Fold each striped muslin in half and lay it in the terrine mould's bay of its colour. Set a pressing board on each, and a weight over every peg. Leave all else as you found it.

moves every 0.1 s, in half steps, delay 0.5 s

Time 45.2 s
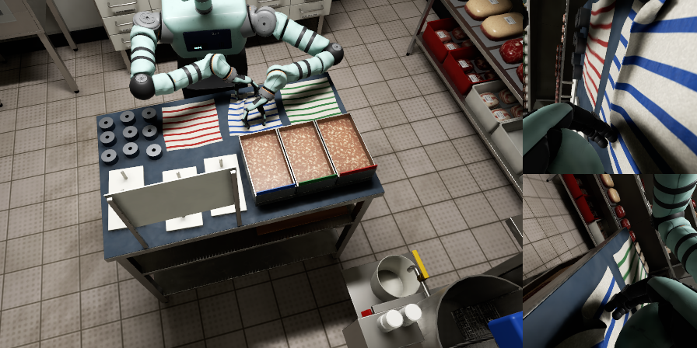C560 R484802519517595472596490525064t512499604i518575606m504575605e394753485 L493803482509583445597506525042t511488605i518437605m503431605e571775551

Lt500517501i501481501m500489501
R498502501t500503501 Lt501511500i501489500m500497500
Lt502514499i501492499m500496500
L501502502t503519499i500494500m500491500
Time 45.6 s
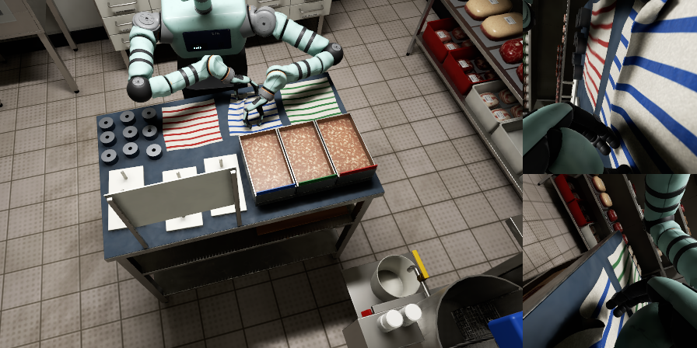C560 R484802519522594473596485525067t513499604i517578606m504578605e390756485 L493803482508583445597507525024t512478604i517443604m503440605e571775551

Rt500502500 Lt504520498m500490500
L500502500t505517498
hold
Lt506506499
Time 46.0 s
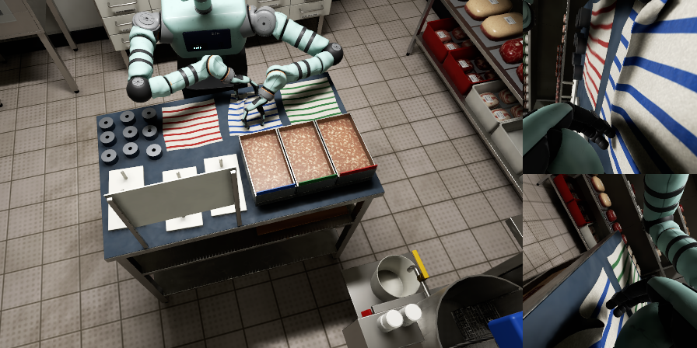C560 R484802519522594473596485525066t513500605i517578606m504578605e390756485 L493803482508583445597507525049t511490604i518426605m503431605e571775551

L501502502t503490502i500504500m500503500
Lt502477503i500510501m500506500
L500502500t503466501i499517500m500509499
R497500499t501503500 Lt503469499i500516500m500508499
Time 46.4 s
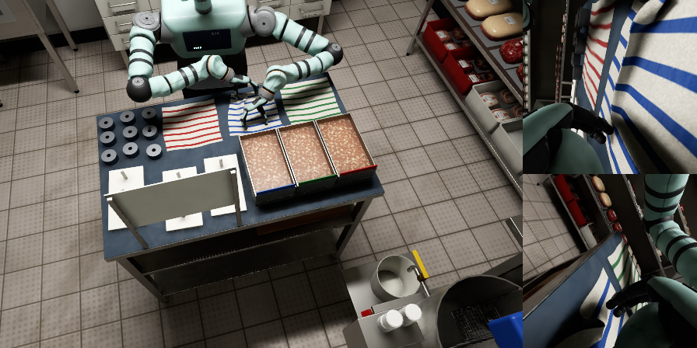C560 R484802519522594473596485525066t512500604i517578606m504578605e390756485 L493803482509583445597506525075t511509603i518421606m503422605e571775551

R494502497 Lt504483498i500510499
R491502496 Lt503492498i501510499m500508500
R489502497 Lt502505500i501505499
R489502497 Lt501508501i501503500m500504501
R488500495t500496500 Lt501507501i501504500m500502501
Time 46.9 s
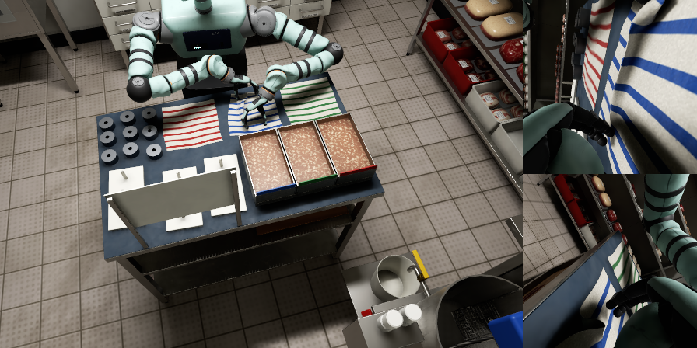C560 R484802519522594473596485525066t512499604i517578606m504578605e390756485 L493803482509583445597506525055t509495605i517427606m503427605e571775551

R488502495t500493500
R488502495t500492500
R488502495t501491500 L500502500
R489502497t501490500
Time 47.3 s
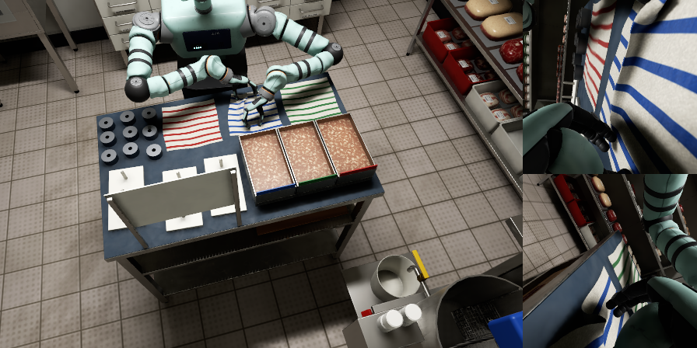C560 R482802518522594474596485525060t513506604i517578606m504578605e388756485 L492803482508583445597507525031t511479603i517433605m503437605e571775551

R487502498t501489499
R486502496t502489499
R486502496t503490498
R486502496t503491498
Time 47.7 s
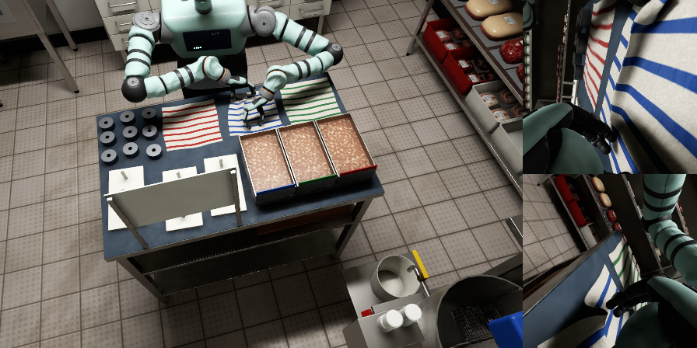C560 R480802517522594473596484525059t512506605i517578606m504578605e386756485 L492803482508583445597507525033t511481604i517433606m503438606e571775551

R488502495t503492498
R489502497
R490502499t503493499
Rt503494499 Lt502517501i501489500m500483500
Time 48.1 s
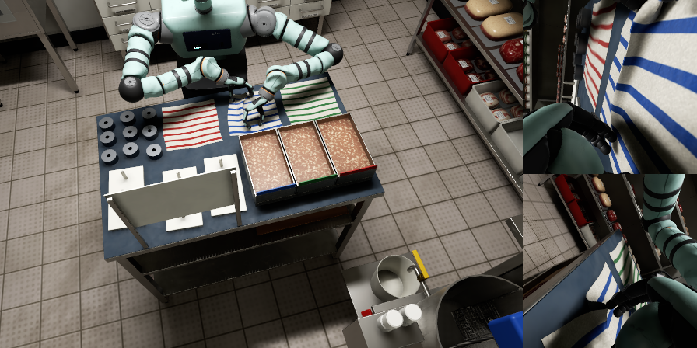C560 R478802516522594473596484525064t511501605i517578606m504578605e382756485 L492803482508583445597507525033t511482604i517433606m503438606e571775551

hold
Rt504495499
Rt504494499i500502500m500502500
L501500502
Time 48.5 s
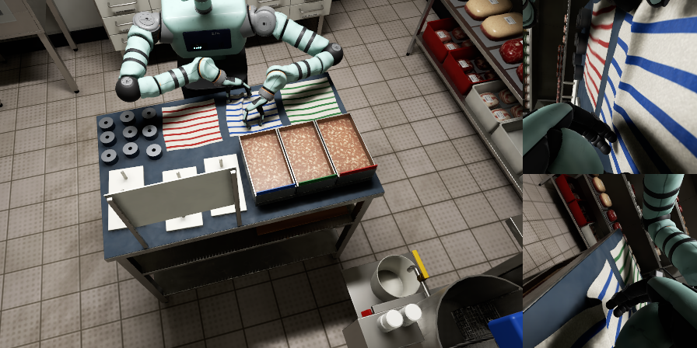C560 R476802516522594473596485525067t512499604i517578606m504578605e380756485 L492803482508583445597507525033t511482604i517433606m503438606e571775551

R498498501 Lt504507500i500501500m500501500
R498494501t504492499i500502500m500502500 L500496500t503506500i500500499m500501500
R498488501t503495500i500501500m500501500 L500492500502500499500
R500482504t500499500i500502500m500503500 L498490501t503507500i500498500m500498500
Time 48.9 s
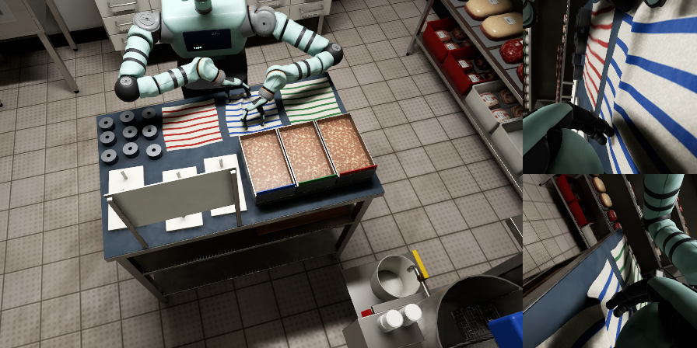C560 R475802516522594473596485525067t512499604i517578606m504578605e380756485 L492803482508583445597507525056t509491605i518423606m503422606e571775551

R504482507501500502500t498503501m500502500 L498488501t502503500i500499501m500499500
R508488507499500503500t497502501i500503500m500503500 L498490501t501504500i500496501m500496500
R511492507498500504500t498502501i500501500m500501500 L499494498t500501500i500498500m500498500
R515494510499500505500t499499500i500502500m500503500 L499496498t500504500i500496500m500495500
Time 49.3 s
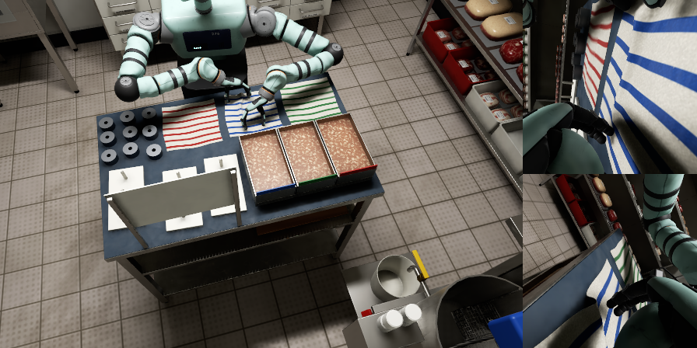C560 R475801515522594474596484525076t515492603i518581606m504581605e380755485 L493803481509584446597506525061t511496605i518423605m503422606e571774551

R516496512500500507500t499500500m500502500 L499496498t500502500i500498500m500498500
R516498512500500507500t500498499i500503499m500503499 L498496497t500505499i500496499m500495499
R518498511499500505500t500499500i500501500m500501500 Lt500502500i500498500m500498500
R518498511499498505500t500497499i500503499m500503500 L499498498t500505499i500496499m500495500
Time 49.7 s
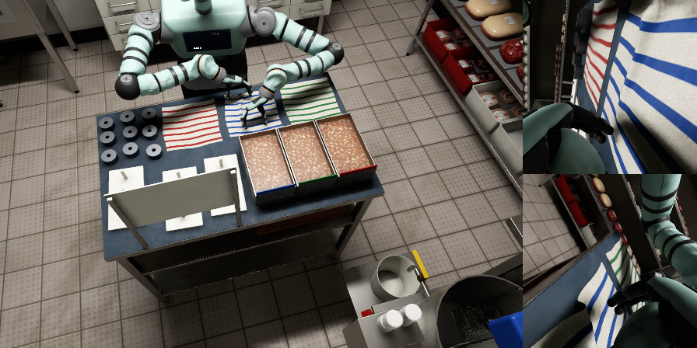C560 R477799516521594473596486525078t513493604i518584606m504583606e383751485 L493801481509584446597506525070t513502605i518419606m503420606e571773550

R516498512499500505500t500500501i500501499m499500500 L498498497t500501500i500498500m500499500
R512500509498500504500t500498499i500502499m500503500 Lt500503499i500498499m500496500
R508504507499500503500m500502500 L497500499i500497499
R506506506499500503500t500499500
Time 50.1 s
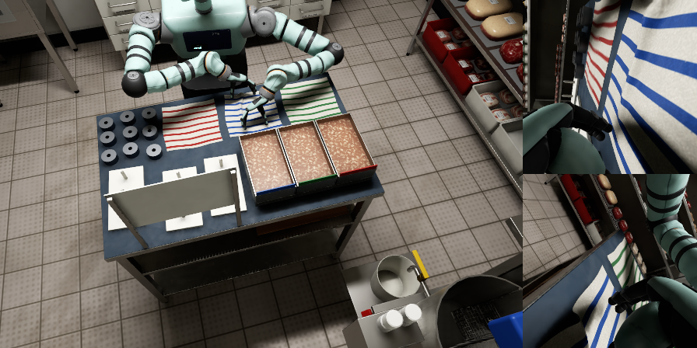C560 R480798518516595473596491525080t513493604i518586605m504586605e389749485 L493801480509584446597506525076t513505605i518416606m503416605e571773550

R502510503i500501500 L498502501
R498512501
R497512502 L498500501
R497508502 L498500501
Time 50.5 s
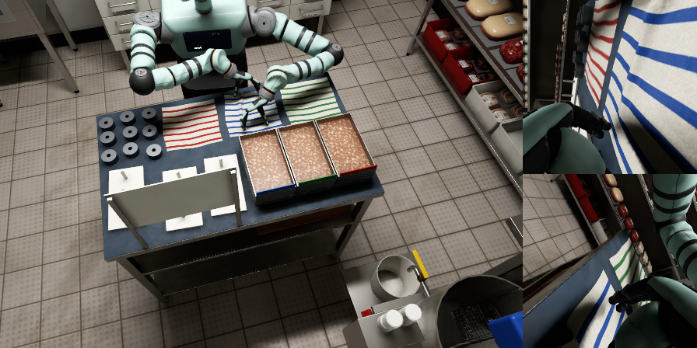C560 R484799520512595472597495525080t513490603i518587604m503588605e396747486 L493801479509584446597506525081t513509604i518413605m503412606e571774549

R499504503 L499500503
R499500503
hold
hold
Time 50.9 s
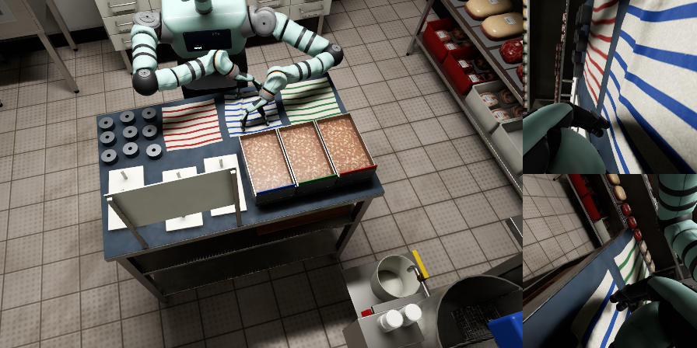C560 R485801520511595471597497525080t513490603i518589604m503589605e398748486 L493802479509584446597506525081t513510603i518411604m503410606e570774549

L497498502
R498500501 L497500502
R498502501 L498504501
R498502504 L498506501
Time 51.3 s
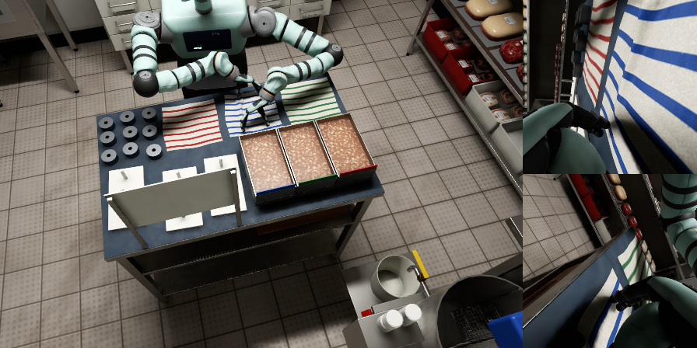C560 R485803520511595471597496525080t513490603i518589604m503589605e398749486 L493803479509584446597506525081t513510603i518411604m503410606e571774549

R498502501 L498506501
R498502501 Lt502500500
R498502501t502500500 L499504498500500500500
R499504498 L499506498t504500500
Rt503500500
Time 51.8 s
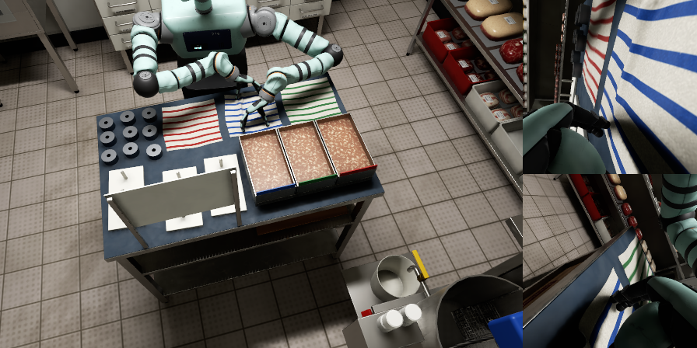C560 R485803520511595471597496525080t512490603i518589604m503589605e398750486 L493803479509584446597506525081t512510603i518411604m503410606e570775550

R497504499 Lt505499501
Rt504500500 Lt506499501
Lt507499501i501501500
hold
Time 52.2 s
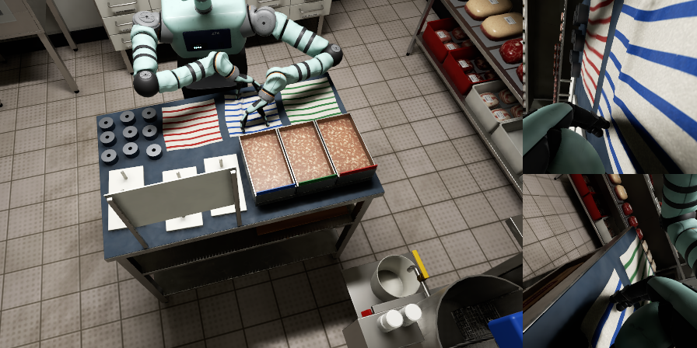C560 R485804521511595471597497525080t511489603i518589604m503589605e398750486 L493804480510584446597505525081t510511603i518411604m503410606e570775549

Rt505500501 Lt508499501
hold
R500504500 L502506499t509498501
Rt505500500
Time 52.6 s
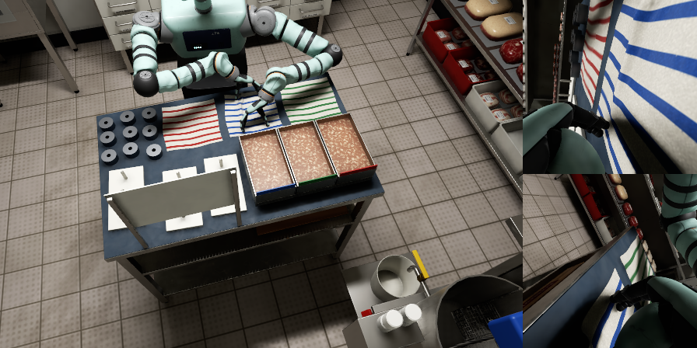C560 R485804520511595471597497525080t511489603i518589604m503589605e398750486 L493804480510584446597505525081t510511603i517411604m503410606e570775549

Rt506501500
Lt510498501
Li501502501
Rt507501500
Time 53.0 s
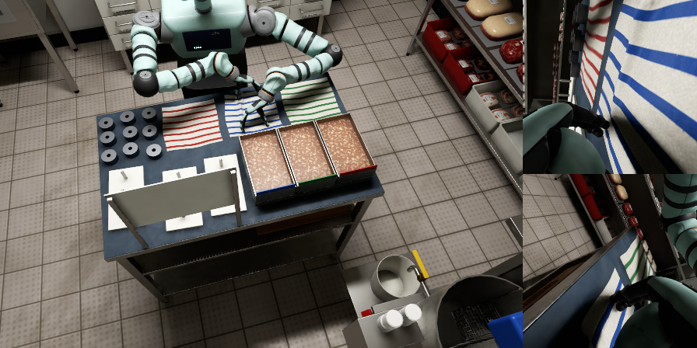C560 R485804520511595471597497525080t511489603i518589604m503589605e398750486 L493804480510584446597505525081t510511603i518410604m503410606e570775549

Rt507502500 Lt511498500i501502500
Rt508502500 Li501503500
Rt507503501 Li501504501
Rt508504501 Lt512497501i500505502
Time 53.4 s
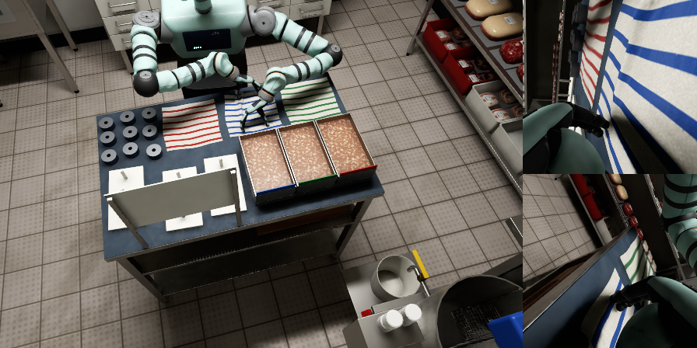C560 R485804520511595471597497526080t511489603i518589604m503589605e398750486 L493804480510584446597504525081t511511603i518410604m503410606e570775549

R498504501 Lt513497501i500507502
Rt505504501 Li500508503
Rt508503501i500498501 Lt514497500i500509502
Rt503504500 Lt515496500i500510502
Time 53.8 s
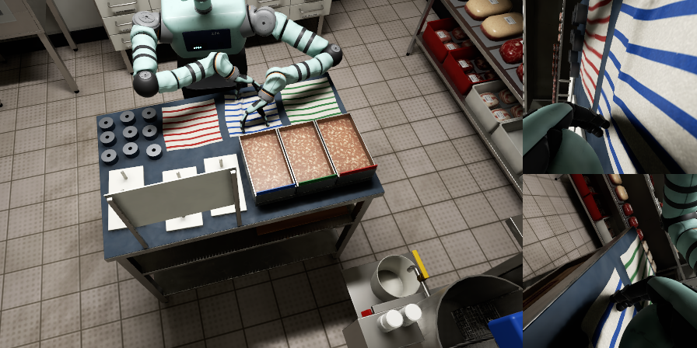C560 R485804520511595471597497526080t512489602i518590604m503589605e398750486 L493804479510583446597504525081t511511602i518411603m503410606e570775549

Rt505503500
Rt501504500 Lt512495501i501509502
Rt505503501 Li501510502
Rt505503501 Lt508494501
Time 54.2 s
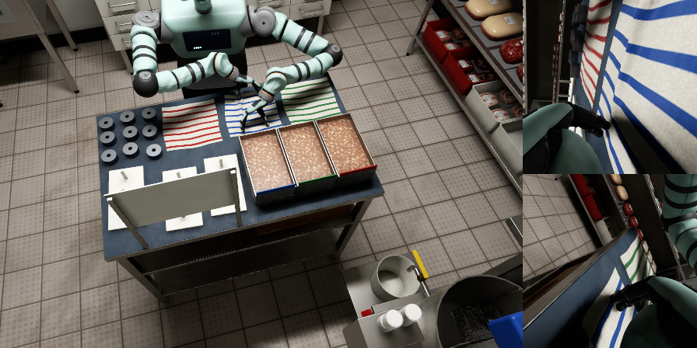C560 R485804520511595471597497526080t512490602i518590604m503589605e398750486 L493804479510583446597505524081t512511603i518413605m503410606e570775549

Ri500497501 Lt509494501i501511502
Lt506494502
Rt504503501 Lt506494502
Rt505503501 Lt505494502
